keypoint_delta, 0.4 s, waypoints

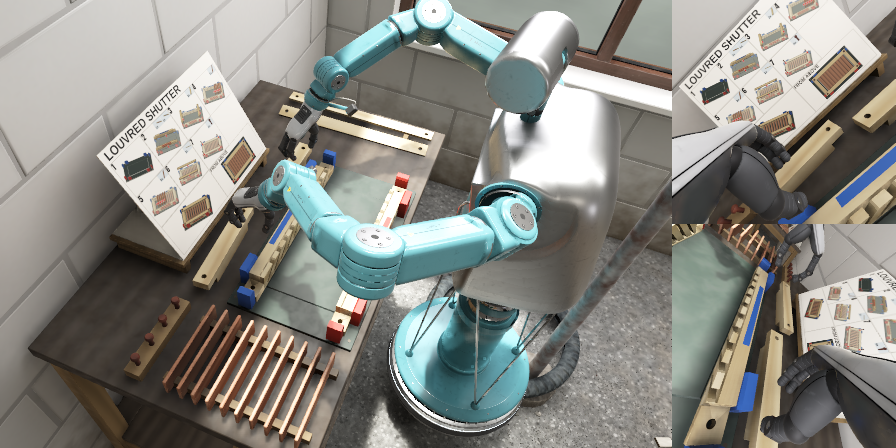R -28 949 1063, 3 99 16, -78 13 -61, 45, tips 15 17 124, 21 77 126, 4 77 125. L -125 917 772, 0 100 0, 93 0 -36, 45, tips 15 -17 124, 21 -77 125, 4 -77 126. Base. Camera 1040, 5 76 65, 100 -7 0

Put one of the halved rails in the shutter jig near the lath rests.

R465505496548496448513503509t500500500i500500500m500500500 L500500500504500499496500502t500500500i500499500m500500500 B500500500
